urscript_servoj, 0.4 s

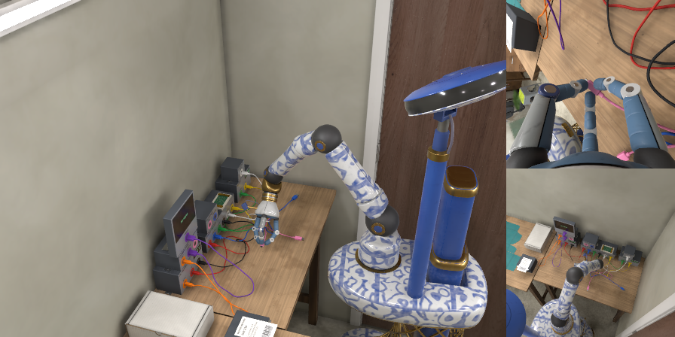R joints 14 32 -11 110 50 66 39, 477 0 916, 6 66 -75, -7 -75 -66, 12, tips 0 -13 145, 13 6 145, -13 6 145. Torso joints 507. Base. Camera 140 1453 2189, 20 -82 -54, -98 -21 -4
servoj([0.2409, 0.5544, -0.1845, 1.9262, 0.8761, 1.1470, 0.6754])
rq_move(234)
set_thumb([0.000, -0.013, 0.145])
set_index([0.013, 0.006, 0.145])
set_middle([-0.013, 0.006, 0.145])
set_torso([0.507])
set_base([0.000, 0.000, 0.0000])

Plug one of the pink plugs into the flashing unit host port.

servoj([0.2191, 0.4605, -0.1804, 2.0749, 1.0978, 0.9591, 0.7937])
rq_move(239)
set_index([0.011, 0.006, 0.144])
set_middle([-0.010, 0.006, 0.144])
set_base([0.000, 0.000, 0.0001])
